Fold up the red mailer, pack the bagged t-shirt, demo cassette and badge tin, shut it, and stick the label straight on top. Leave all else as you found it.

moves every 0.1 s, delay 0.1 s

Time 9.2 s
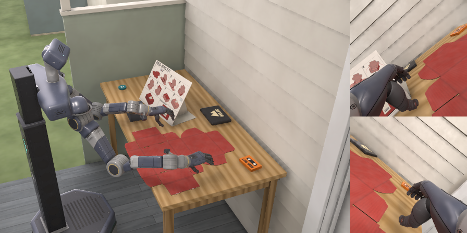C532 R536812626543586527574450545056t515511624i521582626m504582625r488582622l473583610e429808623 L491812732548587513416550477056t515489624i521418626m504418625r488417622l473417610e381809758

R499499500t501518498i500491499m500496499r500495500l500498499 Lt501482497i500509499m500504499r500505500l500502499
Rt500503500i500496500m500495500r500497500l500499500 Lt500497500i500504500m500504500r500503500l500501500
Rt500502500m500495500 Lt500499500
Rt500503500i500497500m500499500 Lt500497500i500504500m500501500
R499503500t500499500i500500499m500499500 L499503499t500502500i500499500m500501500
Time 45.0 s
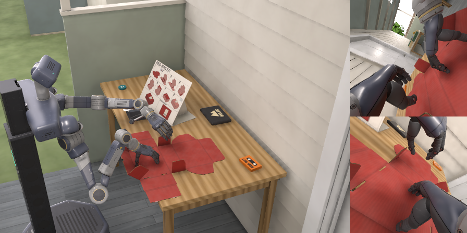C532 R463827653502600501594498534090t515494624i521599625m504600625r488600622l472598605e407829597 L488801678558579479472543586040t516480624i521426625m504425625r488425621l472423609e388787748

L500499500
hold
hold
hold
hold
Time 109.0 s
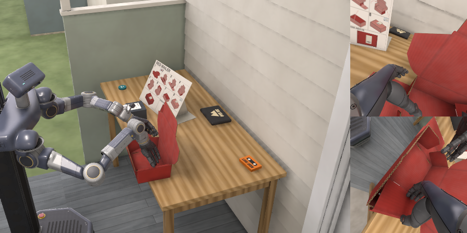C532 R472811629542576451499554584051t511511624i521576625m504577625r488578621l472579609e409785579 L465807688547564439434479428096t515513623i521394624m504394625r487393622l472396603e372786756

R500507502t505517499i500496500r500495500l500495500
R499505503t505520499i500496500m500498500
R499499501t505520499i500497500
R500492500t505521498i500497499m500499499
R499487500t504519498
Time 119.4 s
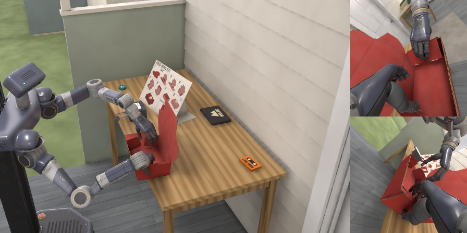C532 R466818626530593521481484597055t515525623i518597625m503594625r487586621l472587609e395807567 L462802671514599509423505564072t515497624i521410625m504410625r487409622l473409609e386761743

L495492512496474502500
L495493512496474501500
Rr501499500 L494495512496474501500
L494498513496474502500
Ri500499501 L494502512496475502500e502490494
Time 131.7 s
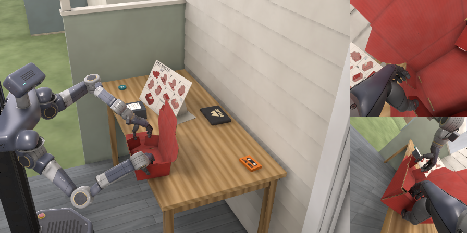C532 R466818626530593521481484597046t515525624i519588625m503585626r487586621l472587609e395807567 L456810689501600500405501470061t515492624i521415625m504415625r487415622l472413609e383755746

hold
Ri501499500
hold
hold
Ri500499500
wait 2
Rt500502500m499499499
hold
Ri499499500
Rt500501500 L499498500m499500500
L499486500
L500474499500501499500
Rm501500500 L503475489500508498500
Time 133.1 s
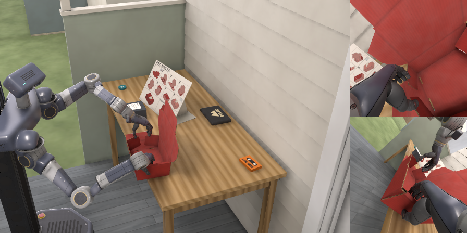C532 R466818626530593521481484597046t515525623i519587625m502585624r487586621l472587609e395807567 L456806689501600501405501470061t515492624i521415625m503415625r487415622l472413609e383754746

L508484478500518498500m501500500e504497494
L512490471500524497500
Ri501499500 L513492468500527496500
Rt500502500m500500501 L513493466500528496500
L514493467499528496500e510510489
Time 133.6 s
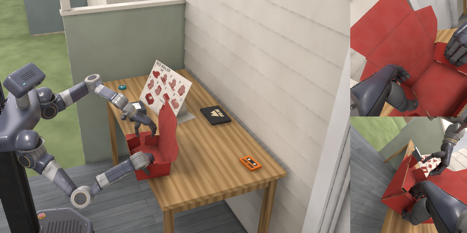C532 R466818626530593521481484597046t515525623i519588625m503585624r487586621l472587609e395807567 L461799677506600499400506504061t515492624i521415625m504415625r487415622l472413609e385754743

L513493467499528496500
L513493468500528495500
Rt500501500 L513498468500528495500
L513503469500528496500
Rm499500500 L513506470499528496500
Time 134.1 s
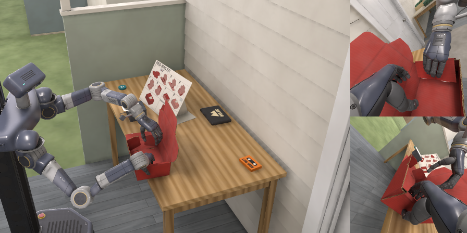C532 R466818626530593521481484597046t515525624i519588625m503585625r487586621l472587609e395807567 L470796657512599494420513559061t515492624i521415625m504415625r487415622l472413609e391761735

L513507470499528495500
Ri500499501 L513507470500528495500
L513507470500527495500
Ri499499500m501500500 L509511476500519496500
L505514484500511498500
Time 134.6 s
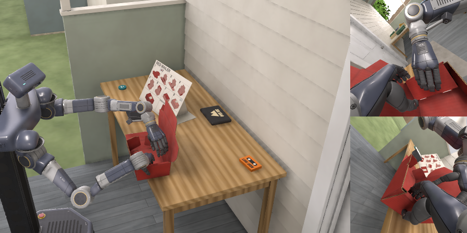C532 R466818626530593521481484597046t515525624i519588626m502585625r487586621l472587609e395807567 L477800641513598487457518589061t515492624i521415625m504415625r487415622l472413609e399771715

L502509493
L500503499500501499500
hold
hold
Rt500500499
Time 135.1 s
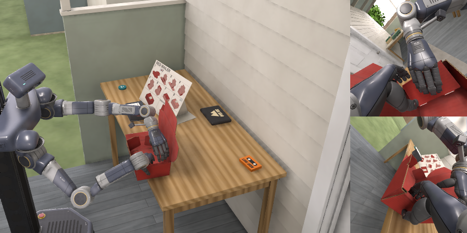C532 R466818626530593521481484597046t515525624i518588625m503586625r487586621l472587609e395807567 L479804636514598485467519593061t515492624i521415625m504415625r487415622l472413609e400772707

Ri501499500
L498499502
Rm500499500 L498498502
Rt500500501
hold
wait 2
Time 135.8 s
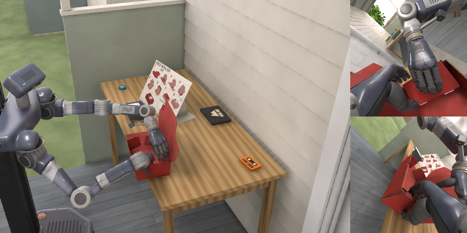C532 R466818626530593521481484597047t515525624i519588625m503585625r487586621l472587609e395807567 L479804637514598485467518592061t515492624i521415625m504415625r487415622l472413609e400772708

Rm499499499
hold
hold
hold
Ri499500500
Rm501500501
hold
hold
Ri500499500
hold
Ri501499500
hold
hold
hold
hold
hold
Ri500499500
Rm500500499
hold
hold
hold
Rm500500501
hold
hold
hold
hold
hold
Ri499499500
Rm500499499
hold
Ri500499500
Rm500499500
hold
hold
Ri501499500
hold
hold
Rm500499501
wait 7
Rm500500499
hold
Ri499499501
hold
hold
Ri500499500 L499504500e500498499
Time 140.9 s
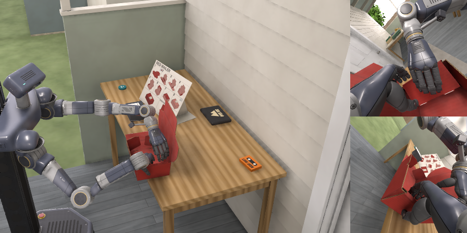C532 R466818626530593521481484597047t515525624i519588626m503585625r487586621l472587609e395807567 L479804637514598485467518592061t515492624i521415625m504415625r487415622l472413609e400772708

L498509500
L498508502
L498507503
Ri501499499 L498505503
L498507504
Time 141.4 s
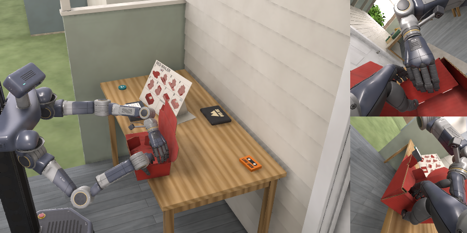C532 R466818626530593521481484597047t515525624i518588625m503585625r487586621l472587609e395807567 L479807637514598485467519592062t515492624i521415625m504414625r487415622l472413609e400773709

L498509505
L498510505
L498510504i500503500m500504501
Lm500505501
Rm500500501 Li501504500m500506501
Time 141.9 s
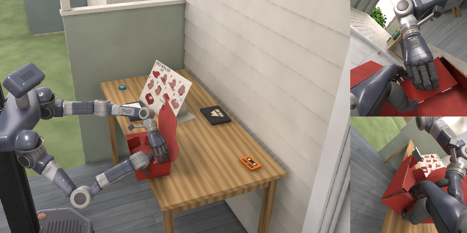C532 R466818626530593521481484597047t515525624i519588624m503585625r487586621l472587609e395807567 L478808638516597483467521592065t515492624i521413625m504412625r487415622l472413609e400775711

Li501505501m500507501
Ri500499501 Lm500507501
Lm500507501
Rm500499500 Li501505500m500507500
Ri499499500 Lm500507500
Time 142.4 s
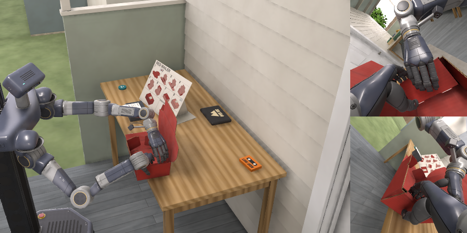C532 R466818626530593521481484597047t515525624i519588625m503586626r487586621l472587609e395807567 L478807637516597483467522592063t515492624i521414626m504413625r487415622l472413609e400775711

hold
Lm500507501
Li500503500
Rm500498499
hold
Lm501507500
Ri501498500
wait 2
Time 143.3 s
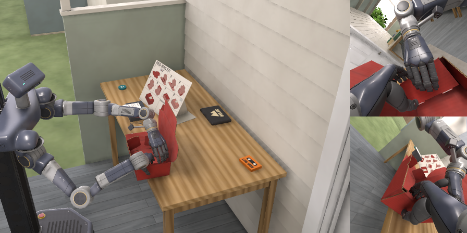C532 R466818626530593521481484597047t515525624i519588625m503585625r487586621l472587609e395807567 L478807637516597483467522592061t515492624i521416625m504415625r487415622l472413609e400775711

hold
hold
hold
Li500502500
Lm500507500
Ri500498499
hold
Li501501500
Ri499499500
hold
Rm500499501 Lm501508500
Ri500499501
hold
Rm500498500
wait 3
Rm500499499
Li500501501
Ri501499500
hold
Li500501500
hold
hold
Lm501509501
hold
Ri499500500
Li500501499
hold
Lm500509499
Li500501500
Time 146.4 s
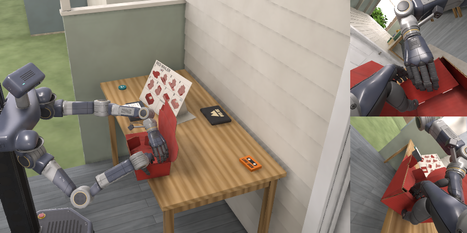C532 R466818626530593521481484597046t515525624i518588625m503585625r487586621l472587609e395807567 L478807637516597483467522592062t515492624i521415625m504415626r487415622l472413609e400775711

Ri501500500
hold
Rm500499501
Li500501501
hold
Rm500499500
Ri500499500
Lm501508500
hold
Li500501500
hold
Ri499499500m500499499
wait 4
R500502500t500496500i503499500m501500500r501495500l501495500
R500505500t501503499i502495500m501498500 Li500501499
R500506500t501504499
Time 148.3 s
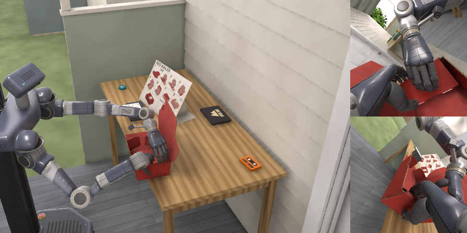C532 R466818626530593521481484597047t515524624i519588625m503585625r487585621l472585609e395807567 L478807637516597483467522592062t515492624i521415626m504415625r487415622l472413609e400775711

R499506501
R499505501t500503500r500499500
R500505500
R500505500t500504500i501496501m500498501r500498500 Li500501501m501509501
R500505501t501505499i501495500m500497500l500499500
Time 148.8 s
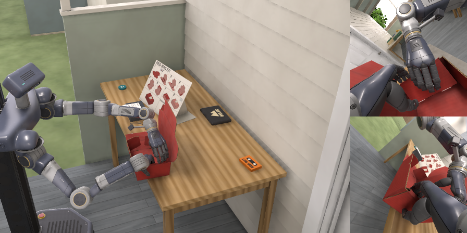C532 R466820626530593522481484597042t515527623i520585625m504584625r488581621l473582609e395808567 L478807637516597483467522592062t515492624i521415625m504415625r487415622l472413609e400775711

R500505501t501506499i501494500m500496500
Rt501507499i500494500r500498500l500498500 Li500502500
Rt502509498i500494500m500496500
Rt502510498i500493500r500498500
Rt502511498i500493500m500496500l500499500 Lm502509499
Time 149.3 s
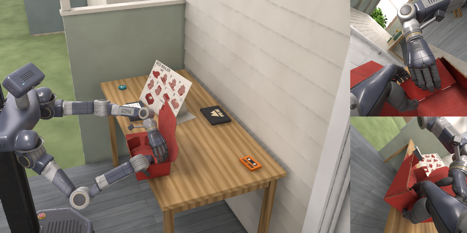C532 R466821626530593522481484597038t515529623i521583625m504582625r487579621l473580609e394809567 L478807637516597483467522592062t515492624i521415625m504415626r487415622l472413609e400775711

Rt502512497i500492500r500498500
Rt503513496i500492499m500495499r500498500l500499500
Rt503515496i500491499m500494499l500499500 Lm501509500
hold
R499503502t503516495i500490499r500497500
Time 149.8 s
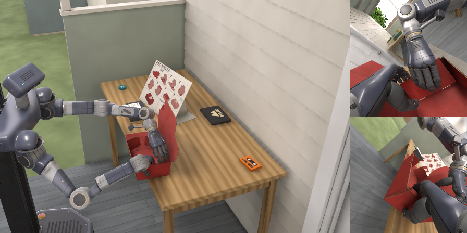C532 R466821626530593521481484597035t515530623i520581625m504580625r487578621l473579609e394809567 L479807637516597483467522592061t515492624i521415625m504415625r487415622l472413609e400775711

Rt503517494
Rt504518494i500489499m501494499
R499502502t504519494r500497500 Li500501500
Rt504520494i500488499r500496499
R499501503t504518494i500490499
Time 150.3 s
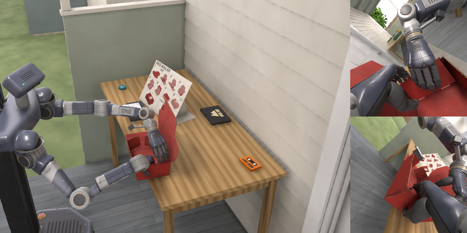C532 R466821626530593521481484597033t515531623i520580625m504579625r487577622l473579609e394809567 L478807637516597483467522592061t515492624i521415625m504415625r487415622l472413609e400775711

Rt504517495i500491499m500495499
Rt503515495i500492499m500496499r500498500
Lm500509500
Rt503514496i500493499
Rt503513496m500497499
L498512505
L498513505
R499502502i500494499 L498515505
L498516506
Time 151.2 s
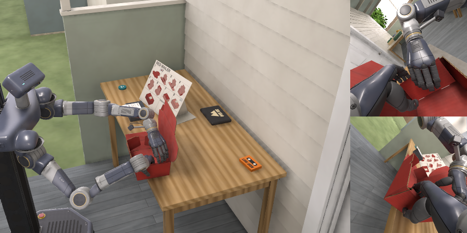C532 R466821626530593521481484597033t515531623i521579625m504579625r487577622l473579609e394809567 L478807637516597483467522592062t515492624i521415625m504415625r487415622l472413609e400775711

L498517506m501510500
L498517506504499503500
R499503502 L498517505
hold
Rt504512497 Li501503501
R500504502 Lm501512500
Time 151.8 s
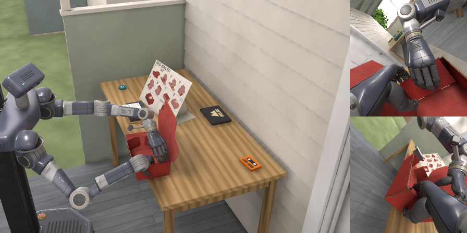C532 R466821626530593521481484597034t515531623i521580625m504579625r487577622l473579609e394809567 L478808638517597482466523591063t515492624i521414625m504414625r487415622l472413609e399776712

hold
R499504502 Li500504500
hold
Lm501513500
Li500504500
hold
Rt503509498i500495500m500497500 Li500504500
R499502503t501503499i500498500m500499500r500499500
R499500504t500499500i500501500m500501500r500501500l500501500 L499515505i500504500m501513501
R499498504t500498500i500502500m500502500r500502500l500503500
R499496504t500498500i500503500m500503500r500504500l500504500 L498514505i500504500m501513500
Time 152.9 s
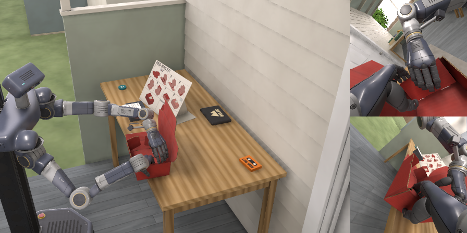C532 R466821626530593521481484597037t514528623i520581625m504580625r487577622l473579609e394809567 L478808637517597482466523591062t515492624i521415625m504414625r487415622l472413609e399776712

R499495504t500498500i500504500m500504500r500505500l500505500 L498514505m501513500
R499494504t500483500i500510500m500511500r500509500l500509500 L498513504
R499493503t501480500i501511500m500509500r500506500l500506500 L498512504
R499492502t501483500i501509500m500504500 L498511505
R498486501t500494500i500501500m500498500 Li500502500
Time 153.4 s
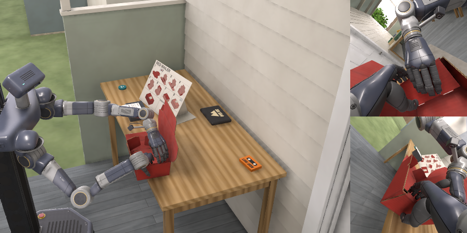C532 R466819628530593521481484597058t514516624i521590625m504589625r487585622l472588609e395808568 L478807637516597482466523591061t515492624i521416625m504416626r487415622l472413609e399776712

R497478500t500501500i500498500m500495500
R496472498i500496500
R495470497500501500500i500495500 Li500501500m500512499
R494474497502505501500i500494500
R493481498505510503500i500495500e496500492 Lm501511499
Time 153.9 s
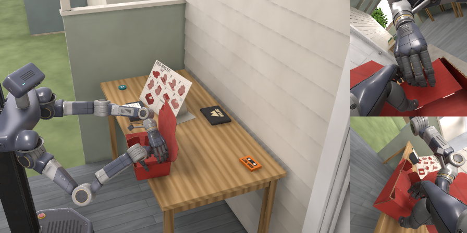C532 R464806627530593521482484597067t515507624i521591625m504587625r487587622l472589609e398803567 L478807637516597483466522592061t515492624i521416625m504416626r487415622l472413609e399776711

R492488498508517505500 Lm501511499
R490493497510522506500
R490496497511523506500 Li500501500
R490496497511524506500 Li499500500
R490496497511524506500
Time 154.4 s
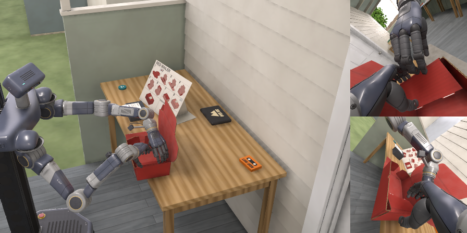C532 R459799625530592526516469594064t515507624i521586625m504586625r487587622l472589609e391810563 L478807637516597483466522592061t515492624i521416625m504416625r487415622l472413609e399775711

R490496497510524506500
R489496498510524506500 Li501500500m501511499
R489496498511524506500
R490497498511524506500
R492498498511524506500 Lm501511499
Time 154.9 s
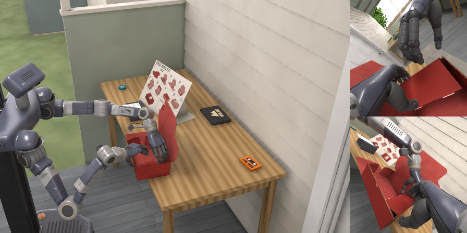C532 R454797623533590530559456568064t515507624i521586625m504586625r487587622l472589609e381821564 L478807637516597483466522592061t515492624i521415625m504415625r487415622l472413609e399775711

R494500500511523507500
R497502501511523507500e494509509
R499502501510524506500
R499502501510524506500 Lm501511500
R498503501511524506500
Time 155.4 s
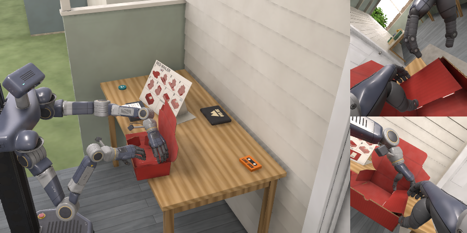C532 R451797622536587533584454529064t515507624i521586625m504586625r487587622l472589609e376828570 L478808637516597483466522592062t515492624i521415625m504415625r487415622l472413609e399776711

R498504501510523506500
R500508501508518505500
R501512502505512503500
R502517502502506502500 Li499501500
R503518502
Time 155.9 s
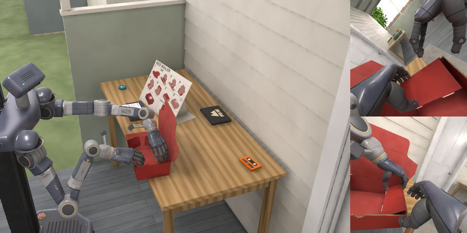C532 R451800623541585533591462485064t515507624i521586625m504586625r487587622l472589609e374831578 L478808638516597483466522592062t515492624i521415625m504415625r487415622l472413609e399776711

R502512501
R500504500
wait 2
Li500501501
hold
R501500501 Li501501500
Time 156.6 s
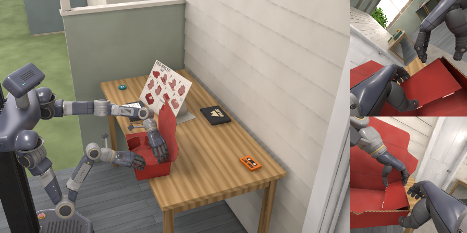C532 R452806623541585533591463482064t515507624i521586625m504586625r487587622l472589609e370834579 L478808638516597483466522592062t515492624i521415626m504415625r487415622l472413609e399776711

Lm501512500
hold
R500499501
hold
Li500501500
R502501502 Lm500512499
